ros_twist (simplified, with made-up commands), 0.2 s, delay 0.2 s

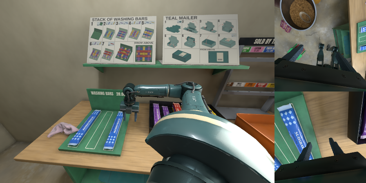R 381 -421 87, 2 1 -100, -87 -50 -2, 59. L 423 228 361, 0 0 -100, 0 -100 0, 110. Base. Head -55 26. Camera 82 -75 506, 52 -74 -44, -82 -57 0

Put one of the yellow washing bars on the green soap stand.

right_twist: {linear: {x: -0.184, y: -0.156, z: 0.013}, angular: {x: 0.00, y: -0.02, z: -0.04}}
right_gripper: {position: 0.059}
left_twist: {linear: {x: 0.000, y: 0.000, z: 0.000}, angular: {x: 0.00, y: 0.00, z: 0.00}}
left_gripper: {position: 0.110}
cmd_vel: {linear: {x: 0.000, y: 0.000}, angular: {z: 0.00}}
head: {pan: 0.00, tilt: 0.00}
